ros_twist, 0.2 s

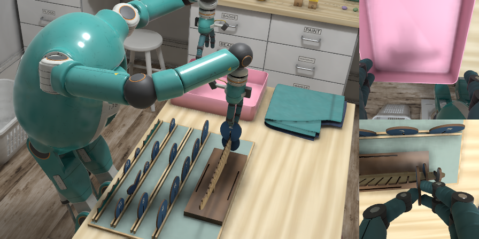R 583 -101 178, -2 7 -100, -1 100 7, 0, tips 0 -7 145, 12 8 146, -12 8 146. L 372 287 189, 1 0 -100, 0 -100 0, 126, tips 0 75 145, 12 -74 147, -12 -74 147. Base. Camera 830 -1384 1062, -25 78 -57, 94 33 4

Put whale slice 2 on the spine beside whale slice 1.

right_twist: {linear: {x: 0.000, y: 0.000, z: -0.065}, angular: {x: 0.00, y: 0.00, z: 0.00}}
right_gripper: {position: 0.000}
right_thumb: {thumb_x: 0.000, thumb_y: 0.000, thumb_z: 0.000}
right_index: {index_x: 0.000, index_y: 0.000, index_z: 0.000}
right_middle: {middle_x: 0.000, middle_y: 0.000, middle_z: 0.000}
left_twist: {linear: {x: 0.000, y: 0.000, z: 0.000}, angular: {x: 0.00, y: 0.00, z: 0.00}}
left_gripper: {position: 0.126}
left_thumb: {thumb_x: 0.000, thumb_y: 0.000, thumb_z: 0.000}
left_index: {index_x: 0.000, index_y: 0.000, index_z: 0.000}
left_middle: {middle_x: 0.000, middle_y: 0.000, middle_z: 0.000}
cmd_vel: {linear: {x: 0.000, y: 0.000}, angular: {z: 0.00}}
